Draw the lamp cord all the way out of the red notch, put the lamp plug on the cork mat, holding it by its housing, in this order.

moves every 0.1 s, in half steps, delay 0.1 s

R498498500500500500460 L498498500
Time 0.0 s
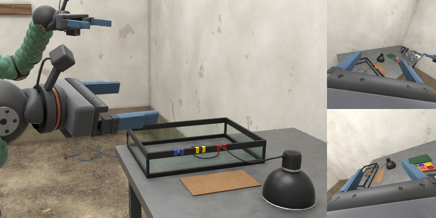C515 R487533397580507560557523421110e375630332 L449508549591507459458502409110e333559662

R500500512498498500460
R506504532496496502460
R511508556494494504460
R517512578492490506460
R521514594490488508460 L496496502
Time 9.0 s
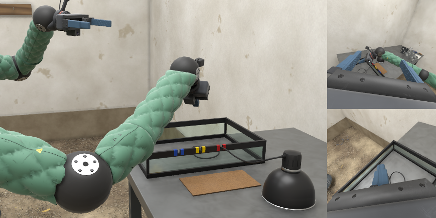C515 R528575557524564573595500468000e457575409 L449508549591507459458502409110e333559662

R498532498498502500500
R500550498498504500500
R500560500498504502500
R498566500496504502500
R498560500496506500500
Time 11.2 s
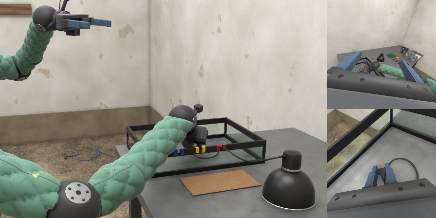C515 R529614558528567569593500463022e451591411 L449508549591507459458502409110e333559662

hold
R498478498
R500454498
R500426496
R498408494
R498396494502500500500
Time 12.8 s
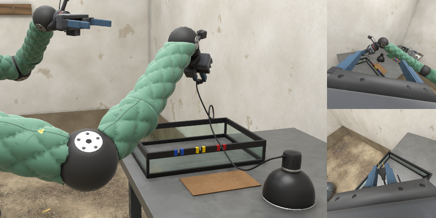C515 R531550554532561572591500459022e460563409 L449508549591507459458502409110e333559662

R507398450506502498500
R507420450504502498500
R507442456502502498500
R504468470
R500486488
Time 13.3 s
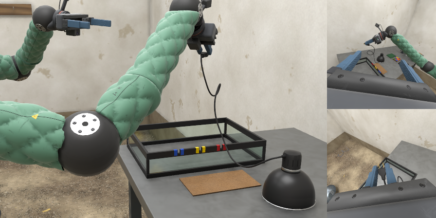C515 R533526542535558574590500457022e462552402 L449508549591507459458502409110e333559662

L498498498
hold
hold
hold
hold
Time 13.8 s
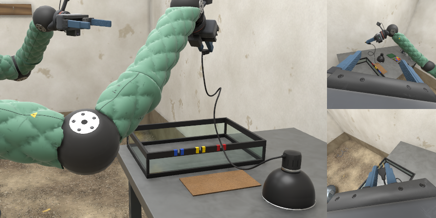C515 R533526542535558574590500457022e462552402 L449508549591507459458502409110e333559662

hold
R500498470502504500500
R501498440502506500500
R503496410502508498500
R503496394500510498500 L498496494
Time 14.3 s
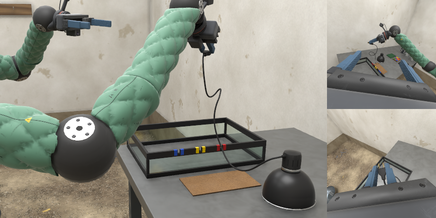C515 R534526531538557573588500453022e460554392 L449508549591507459458502409110e333559662

R503502388500510500500e481522428
R503508388500510500500
R503512392500512500500
R503514388500512500500
R503520390500510502500 L498496498
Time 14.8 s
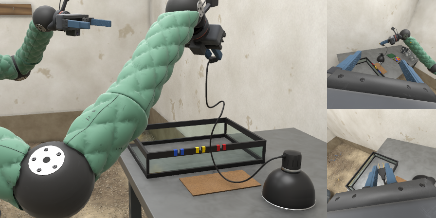C515 R535529503546557568583500444022e453559370 L449508549591507459458502409110e333559662

R503526388498512502500
R503540396498512502500
R503552406498512502500
R503574426498510502500
R503590448498510502500
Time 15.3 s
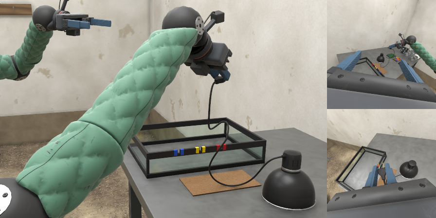C515 R537542477552558563577501436022e443565350 L449508549591507459458502409110e332559663

R502602476496512502500
R500606496496512504500
R500606512496512504500
R502606518496512504500
R502604526496512504500
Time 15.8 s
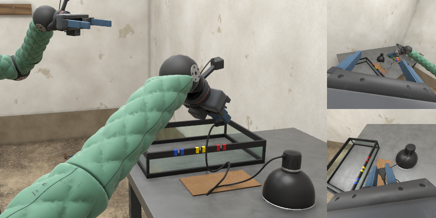C515 R538570476556562555570501428022e438576348 L449508549591507459458502409110e333559662

R502602530496512504500
R504598536494512504500
R503592542494510504500
R501588546496508504500e509538550
R502574540
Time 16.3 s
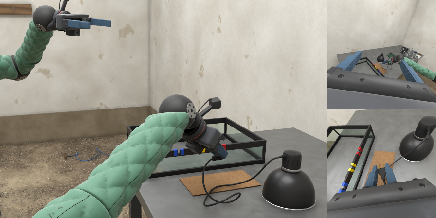C515 R539594485558566547563500422022e438585356 L449508549591507459458502409110e332559663

R502558530500502500500
R500538522
R500518510
hold
hold
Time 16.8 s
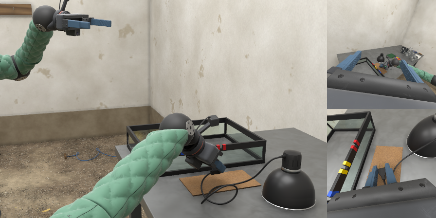C515 R539606492559567546562500421022e439592363 L449508549591507459458502409110e332559663

hold
hold
R498498498
hold
hold
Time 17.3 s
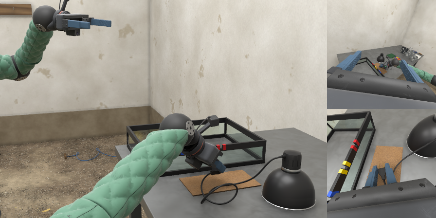C515 R539606492559567546562500421022e439592363 L449508549591507459458502409110e332559663

hold
hold
hold
hold
hold
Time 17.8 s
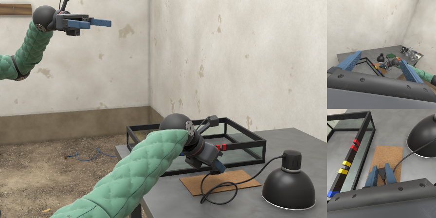C515 R539606492559567546562500421022e439592363 L449508549591507459458502409110e332559662

hold
hold
hold
hold
hold
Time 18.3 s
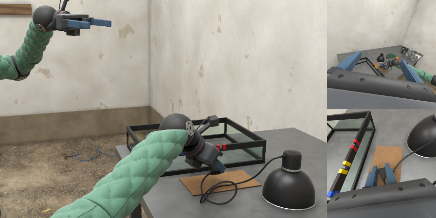C515 R539606492559567546562500421022e439592363 L449508549591507459458502409110e332559662

hold
hold
hold
hold
hold
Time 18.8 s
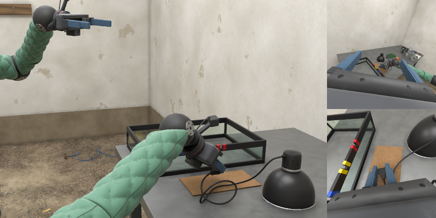C515 R539606492559567546562500421022e439592363 L449508549591507459458502409110e332559662

hold
hold
hold
R502510506
R504524512
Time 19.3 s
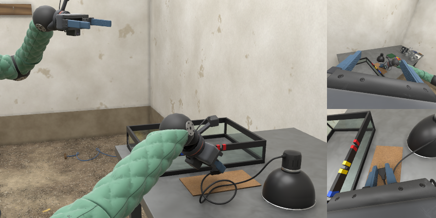C515 R539606492559567546562500421022e439592363 L449508549591507459458502409110e332559662

R502530512
R500524504
R500514500
R500508498
hold
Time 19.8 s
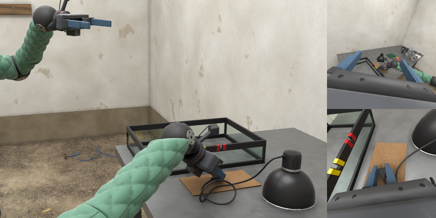C515 R540613494559567546562500421022e438595365 L449508549591507459458502409110e333559662

hold
hold
R498498500
hold
hold
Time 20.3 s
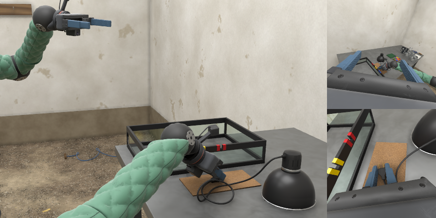C515 R540613495559567546562500421022e438595365 L449508549591507459458502409110e333559662

R498498498500500502523
hold
hold
hold
hold
